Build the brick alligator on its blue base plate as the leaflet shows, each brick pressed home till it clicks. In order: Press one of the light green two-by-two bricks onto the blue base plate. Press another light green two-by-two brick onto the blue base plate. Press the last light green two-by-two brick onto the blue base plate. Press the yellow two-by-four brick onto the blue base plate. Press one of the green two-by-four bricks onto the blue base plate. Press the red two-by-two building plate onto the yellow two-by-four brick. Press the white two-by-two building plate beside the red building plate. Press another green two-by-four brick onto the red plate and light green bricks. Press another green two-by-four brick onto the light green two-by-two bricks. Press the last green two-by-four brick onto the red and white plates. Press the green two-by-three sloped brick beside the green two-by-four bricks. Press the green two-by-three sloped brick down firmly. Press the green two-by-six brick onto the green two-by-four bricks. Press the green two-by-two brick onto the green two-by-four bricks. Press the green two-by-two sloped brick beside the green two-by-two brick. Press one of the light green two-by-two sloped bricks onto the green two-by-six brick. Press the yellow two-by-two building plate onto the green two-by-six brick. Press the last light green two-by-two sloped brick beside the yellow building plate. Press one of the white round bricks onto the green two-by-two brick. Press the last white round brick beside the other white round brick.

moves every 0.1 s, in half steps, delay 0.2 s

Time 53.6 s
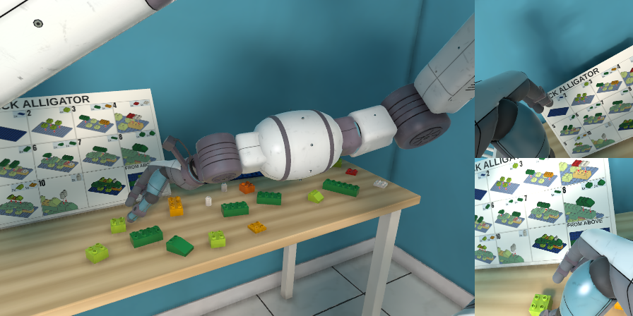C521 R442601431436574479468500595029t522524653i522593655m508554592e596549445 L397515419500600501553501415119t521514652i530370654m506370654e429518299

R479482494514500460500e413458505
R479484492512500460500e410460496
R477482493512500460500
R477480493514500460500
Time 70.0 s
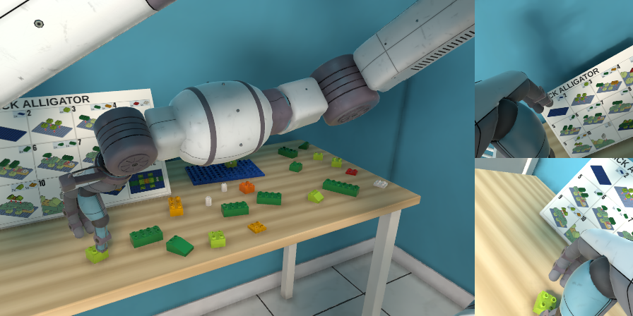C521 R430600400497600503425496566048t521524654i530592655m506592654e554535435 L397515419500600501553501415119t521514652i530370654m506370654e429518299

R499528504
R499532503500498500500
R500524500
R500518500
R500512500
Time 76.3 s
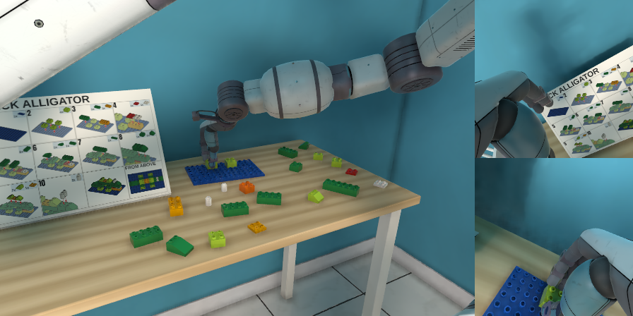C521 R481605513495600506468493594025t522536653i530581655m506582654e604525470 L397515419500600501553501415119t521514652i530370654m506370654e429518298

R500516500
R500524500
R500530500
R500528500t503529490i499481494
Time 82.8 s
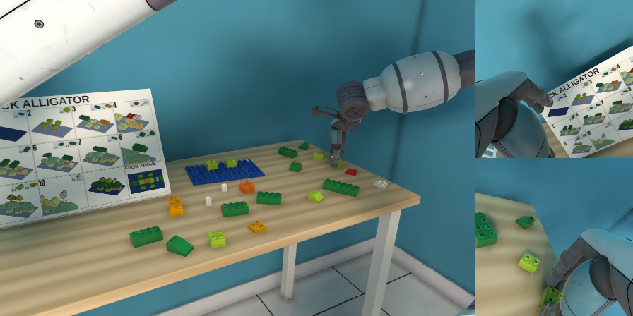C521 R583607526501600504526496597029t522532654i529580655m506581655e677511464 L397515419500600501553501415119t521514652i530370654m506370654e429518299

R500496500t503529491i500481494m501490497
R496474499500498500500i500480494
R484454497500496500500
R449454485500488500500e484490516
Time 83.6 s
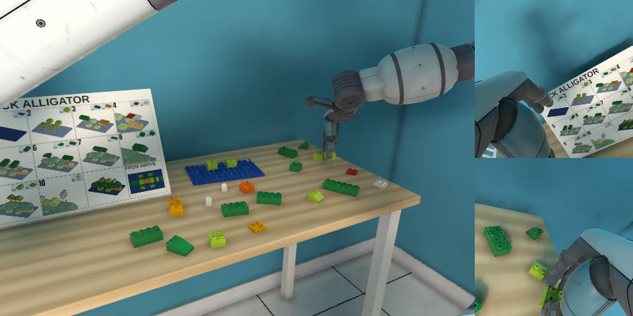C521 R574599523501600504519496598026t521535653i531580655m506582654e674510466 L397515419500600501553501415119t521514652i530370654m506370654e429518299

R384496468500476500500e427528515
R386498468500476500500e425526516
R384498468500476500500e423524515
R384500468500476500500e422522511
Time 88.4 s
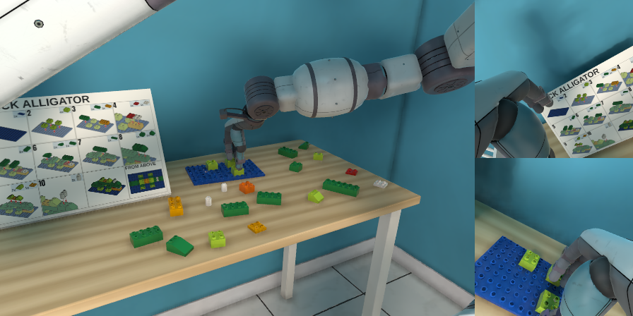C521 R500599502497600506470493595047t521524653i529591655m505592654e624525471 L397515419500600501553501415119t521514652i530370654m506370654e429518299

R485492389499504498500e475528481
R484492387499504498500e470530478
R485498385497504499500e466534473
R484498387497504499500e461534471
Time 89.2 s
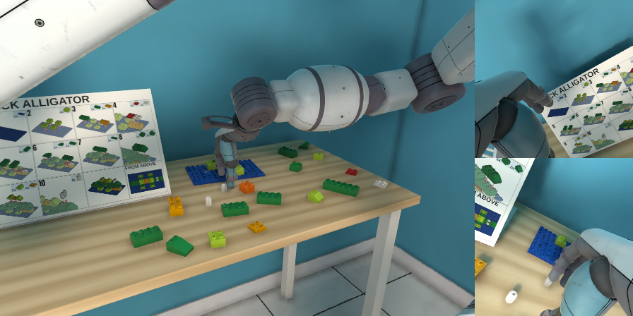C521 R495595461498600505475494597048t521524653i530592655m505593654e614535463 L397515419500600501553501415119t521514652i530370654m506370654e429518299

R484502392497504499500e450536455
R485506389497504499500e450536449
R485508391497504499500e449534447
R487510401499504498500e454532450
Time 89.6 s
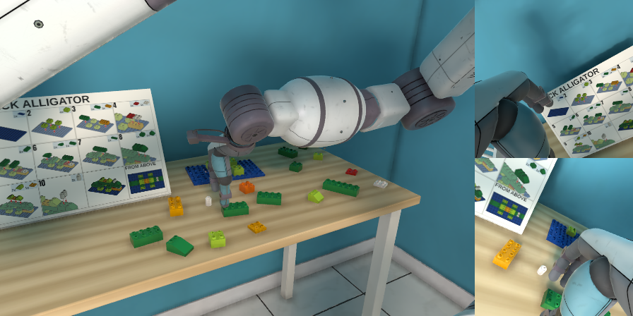C521 R492595435498600505479495598048t521524653i530592655m505593654e605543455 L397515419500600501553501415119t521514652i530370654m506370654e429518299

R490514417e462528454
R493520447499502498500e477520468
R498524473
R499518490
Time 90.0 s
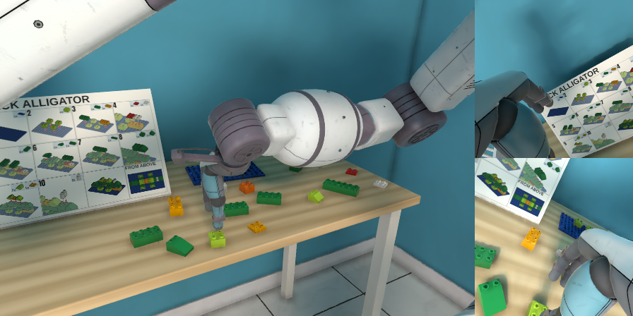C521 R490597417499600505481495598048t521524653i530592655m505593654e596549445 L397515419500600501553501415119t521514652i530370654m506370654e429518299

R499508496
hold
hold
hold
R503516501500492500500
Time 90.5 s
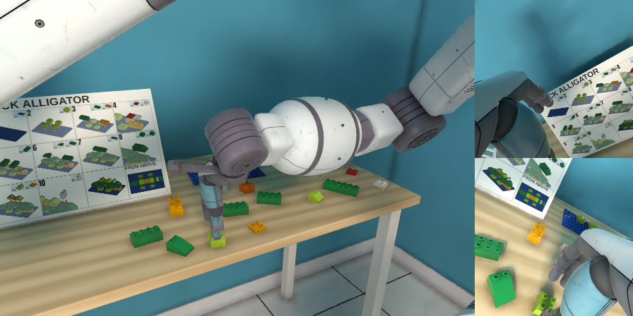C521 R489600414500600504481496598048t521524653i530592655m505593654e594551442 L397515419500600501553501415119t521514652i530370654m506370654e429518299

R503530501500486500500
R503534501
R500524500
R500516500
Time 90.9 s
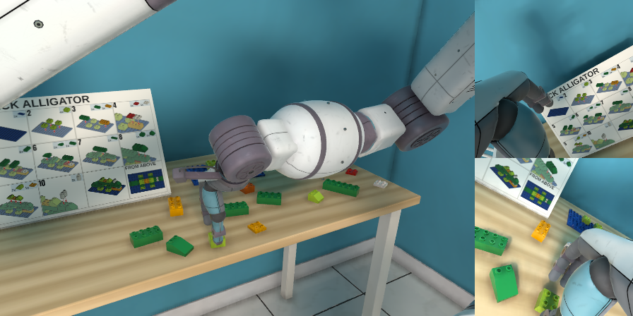C521 R489604414500600504475496597048t521524653i530592655m505593654e596551443 L397515419500600501553501415119t521514652i530370654m506370654e429518299

R500512500
Re501496504
hold
hold
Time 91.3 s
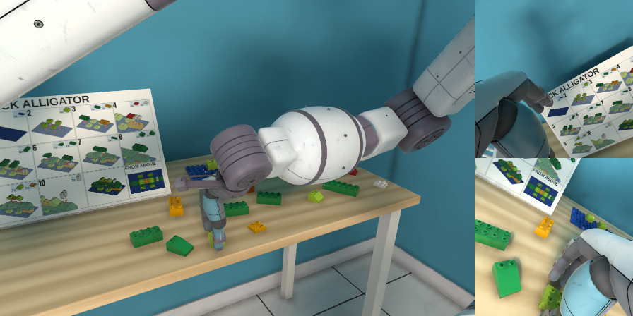C521 R489607414499600504475496597048t521524653i530592655m505593654e597552442 L397515419500600501553501415119t521514652i530370654m506370654e429518299

hold
hold
hold
Rt501506500i500497500m500497501
Rt501509500i500493500m500494501
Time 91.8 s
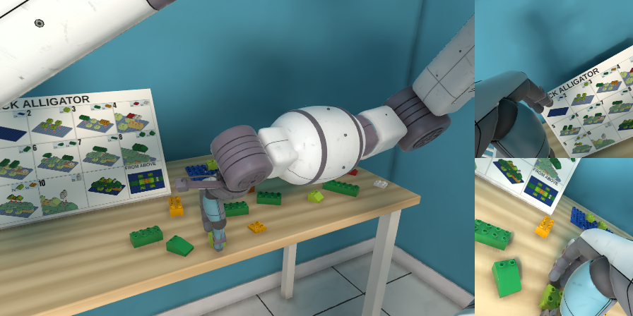C521 R490607415499600504475496597048t521524653i530592655m505593654e597551443 L397515419500600501553501415119t521514652i530370654m506370654e429518299

Rt500512500i500490500m500491500
Rt500511500i500489500m500490500
Rt500504500i500495500m500489500
Rt501503499m501499499
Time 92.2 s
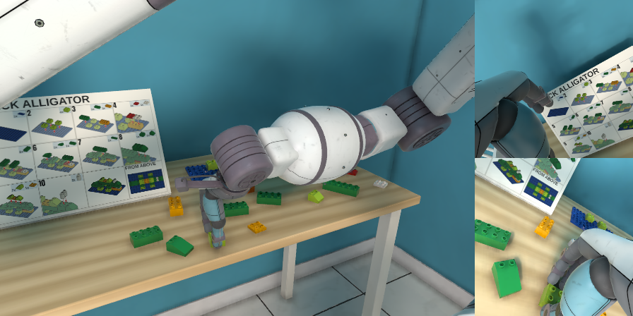C521 R490607415499600504475496597030t521534653i530584655m505585655e597551443 L397515419500600501553501415119t521514652i530370654m506370654e429518299

Rt502516495i500490497m501497498
Rt502528490i499484494m501494496
R499486503t502530489i499481493m500491496
R500462506500498500500t503530490i499479493m500489496
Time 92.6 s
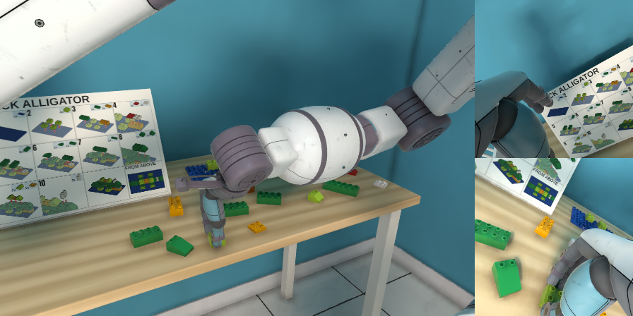C521 R490607415499600504475496597028t522534653i530582655m506583655e597551443 L397515419500600501553501415119t521514652i530370654m506370654e429518299

R497450530t503529490
R496460571500498500500e515470546
R496478604500498500500e525460557
R497486619e533460556
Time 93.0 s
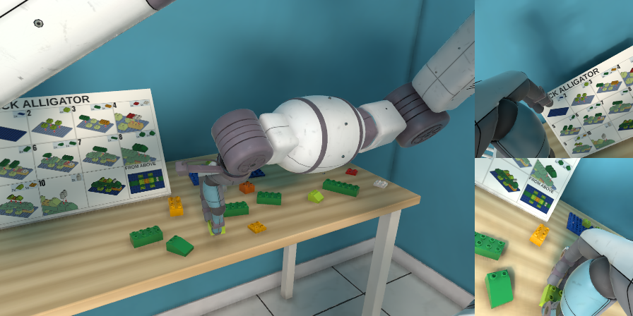C521 R489600418499600504474496597026t521536653i529582654m506582654e597549445 L397515419500600501553501415119t521514652i530370654m506370654e429518299

R497490619498496501500e533460550
R494494618e531462544
R494496618500496500500e528464541
R495496620e525464538
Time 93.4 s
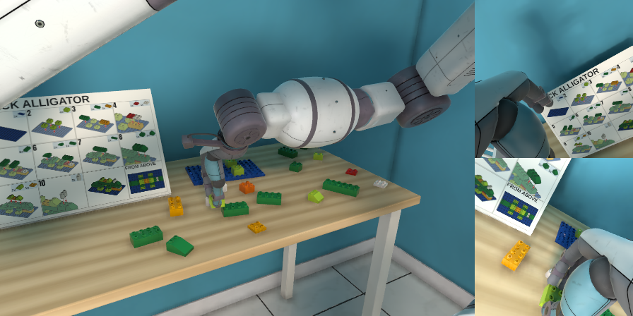C521 R488597442499600503472496596026t521536653i529582654m506582654e602541456 L397515419500600501553501415119t521514652i530370654m506370654e429518299

R496500617501498502500e524466534
R495498620501498502500e521466531
R496502617501496502500e518468528
R497504619e513470525
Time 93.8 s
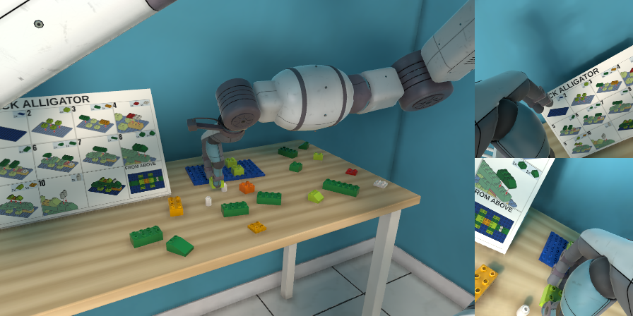C521 R487597464499600504471496596026t521536653i529582654m506582654e607534464 L397515419500600501553501415119t521514652i530370654m506370654e429518298

R496508611501496502500e509474520
R497510600e503480516
R499518574e501490508
R499526542e498500501
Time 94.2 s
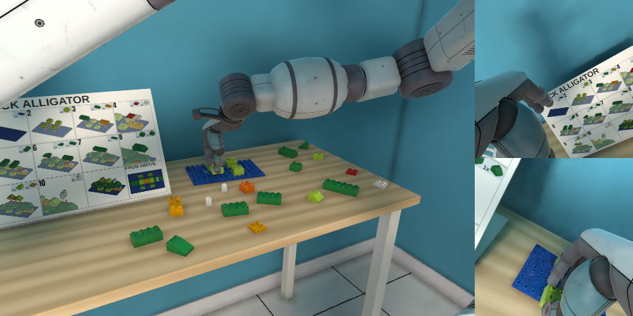C521 R486598490499600503468497595026t521536653i529582654m506582654e609527469 L397515419500600501553501415119t521514652i530370654m506370654e429518298

R499524517
R499514504
hold
R500502500
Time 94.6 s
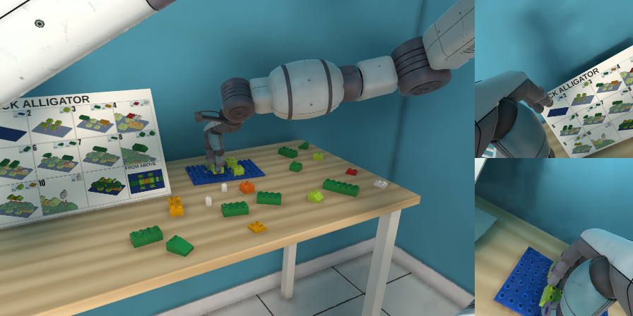C521 R486603498499600503468497595026t521536653i529582654m506582654e609526470 L397515419500600501553501415119t521514652i530370654m506370654e429518299

hold
hold
hold
R501506496503500501500
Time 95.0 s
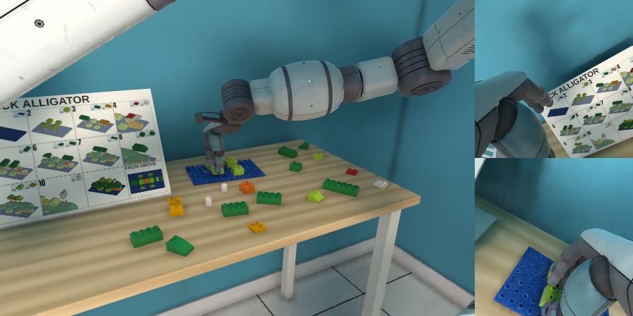C521 R486603498499600504468496595026t521536653i529582654m506582654e609527470 L397515419500600501553501415119t521514652i530370654m506370654e429518299

R501512496
R501512496
R501506502
R501504504
R501506504
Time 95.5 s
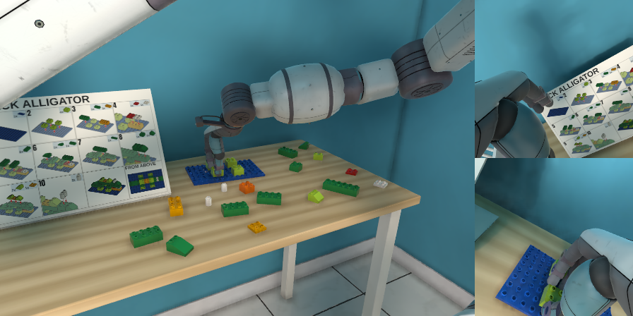C521 R486605498498600505468495595026t521536653i529582654m506582654e609528469 L397515419500600501553501415119t521514652i530370654m506370654e429518299

hold
R502504499
R502504499
R500506500
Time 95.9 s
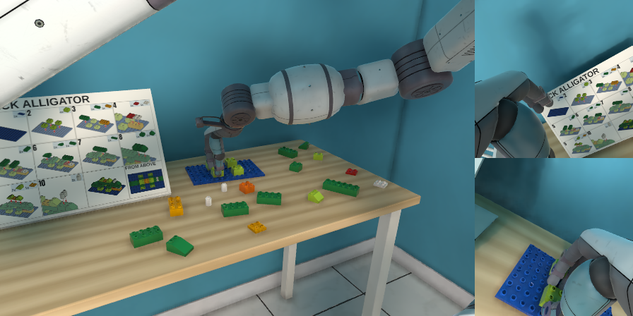C521 R486605498498600505468495595026t521536653i529582654m506582654e609528469 L397515419500600501553501415119t521514652i530370654m506370654e429518299

R500512500
R500518500
R502526499
R500530500
R502530499500500500500
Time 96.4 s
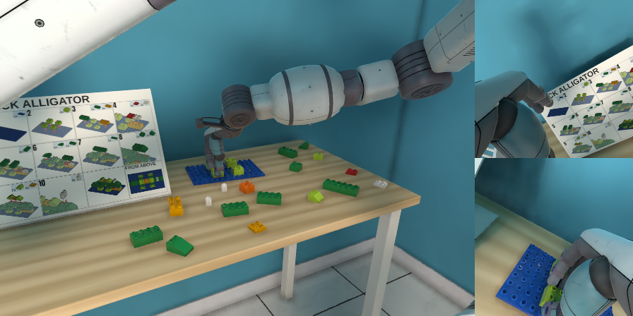C521 R486606498498600505468495595026t521536653i529582654m506582654e609528468 L397515419500600501553501415119t521514652i530370654m506370654e429518299

hold
hold
hold
R500514500t503522494i500484496m501492498
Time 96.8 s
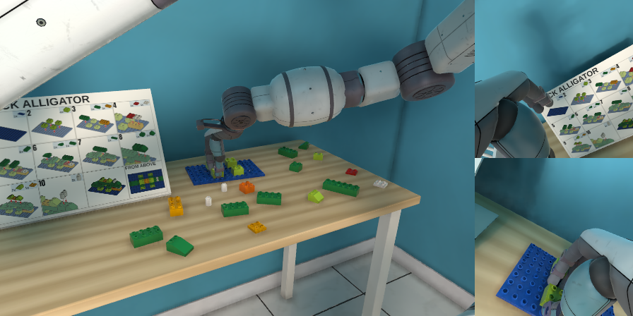C521 R486606498497600505468494594025t521536653i529582654m505582654e609529468 L397515418500600501553501415119t521514652i530370654m506370654e430518298

R500502500500500500500t501508498i500495499m500497499
R500500500t500499500i500500499m499500500e502494506
Ri500500499m500500499e501494504
R500500500t500499500i500501500m500501500
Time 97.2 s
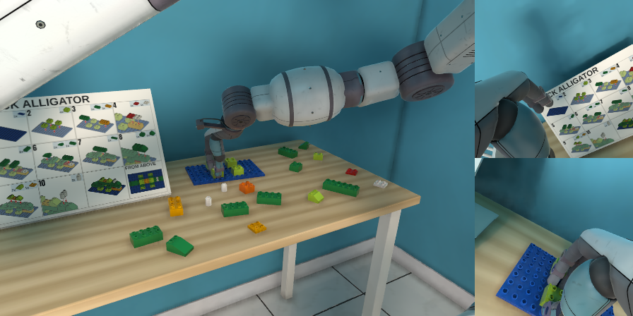C521 R486606498497600505468494595026t521536653i529582655m506583654e609529468 L397516419500600501553500415119t521514652i530370654m506370654e430518298

R499498498
R500494500t500498500i500503500m500503500
R500490500t500492500i500506500m500507500
R499474498500496500500t500490500i500508500m500508500
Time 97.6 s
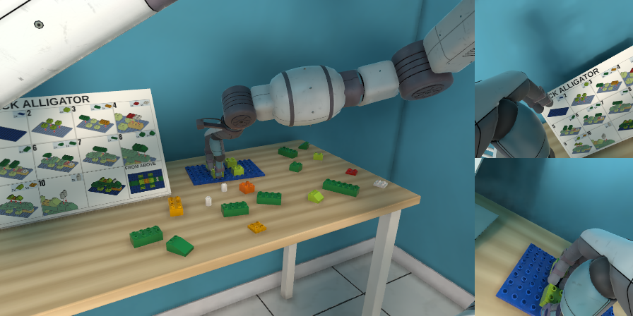C521 R486606498497600505468494594030t521534653i529584654m505584654e609528469 L397515419500600501553501415119t521514652i530370654m506370654e429518299

R498458492500490500500i501505500m501505500
R491458480500480500500
R485472467499468498500e512476517
R480486458499462498500e509478516
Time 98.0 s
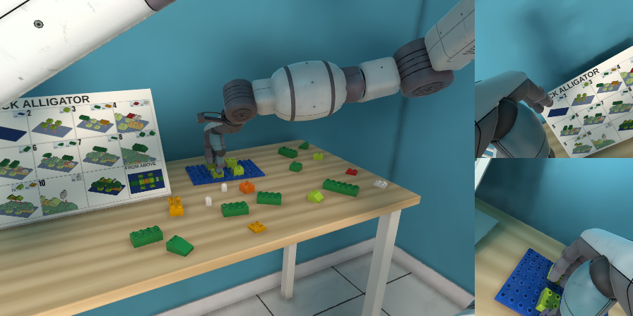C521 R486601498497600505465494593047t521525653i529592654m505592654e611527470 L397515419500600501553501415119t521514652i530370654m506370654e429518299

R477490457500460500500e509480514
R478496452498460501500e506484511
R479494454498460501500
R479494454498460501500
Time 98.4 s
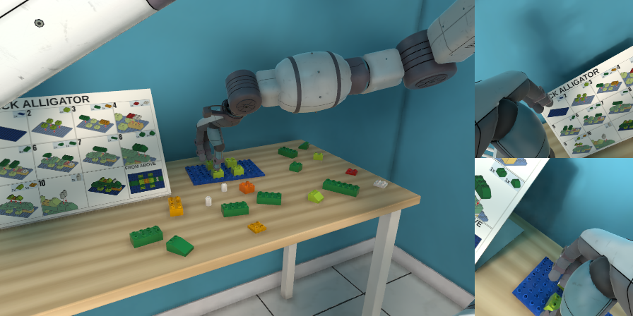C521 R482596490497600505443494582048t521524653i530592654m506592654e613522473 L397515419500600501553501415119t521514652i530370654m506370654e429518299

R479498454497460499500
R477498455497460499500
R477498455498462501500e490476514
R479502454498462501500
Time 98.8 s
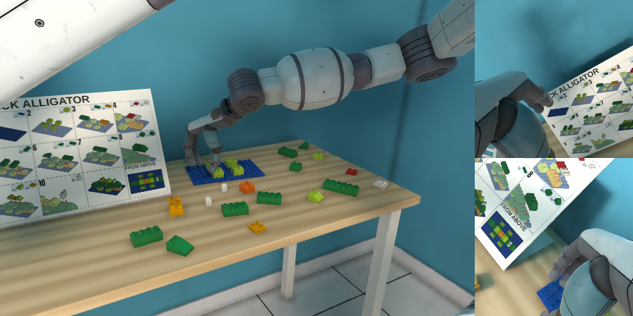C521 R477595480496600503422495563048t521524653i530592654m506592654e613519475 L397515419500600501553501415119t521514652i530370654m506370654e429518299

R477500455500460500500
R477500455500460500500
R477500455498460501500
R479502454497460499500
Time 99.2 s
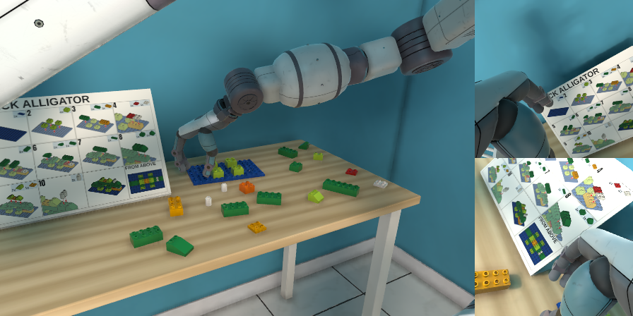C521 R473595471496600502408495539048t521524653i530592654m506592654e610514478 L397515419500600501553501415119t521514652i530370654m506370654e429518299

R477502455499460498500
R477504455500462500500e458460514
R477506455498462501500e454458513
R477506457497460499500e450458508
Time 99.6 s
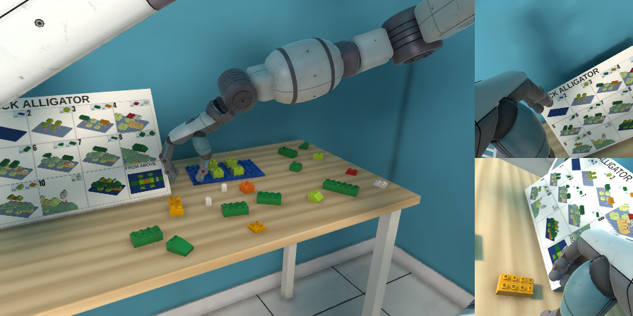C521 R468595462496600501401496511048t521524653i530592654m506592654e604509480 L397515419500600501553501415119t521514652i530370654m506370654e429518299

R479510461499462498500e447464505
R482516470500470500500e456476500
R491526480500478500500e467492496
R495518491
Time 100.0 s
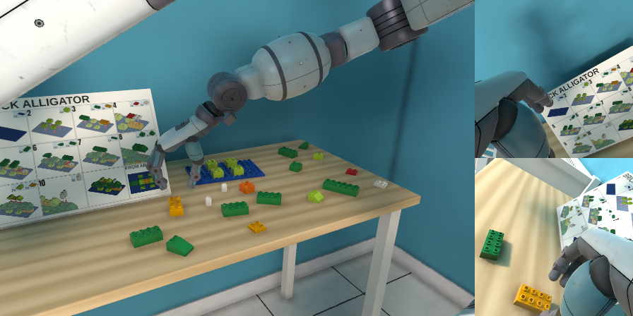C521 R463596453496600500401496484048t521524653i530592654m506592654e594500482 L397515419500600501553501415119t521514652i530370654m506370654e429517299

R499508496
R501504497497500499500
hold
hold
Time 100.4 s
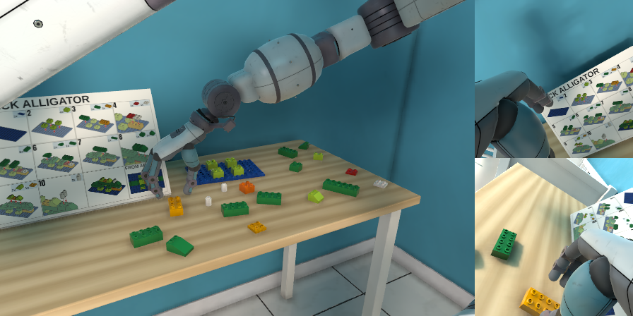C521 R462600450496600500404496474048t521524653i530592654m506592654e590500481 L397515419500600501553501415119t521514652i530370654m506370654e429518299

R500502500
hold
hold
R503514497
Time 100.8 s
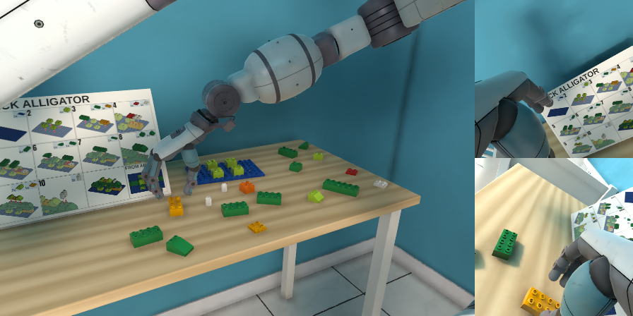C521 R462600449496600499404496474048t521524653i530592654m506592654e590500481 L397515419500600501553501415119t521514652i530370654m506370654e429518299

R506530492
R506534492
R501524497
R499516503
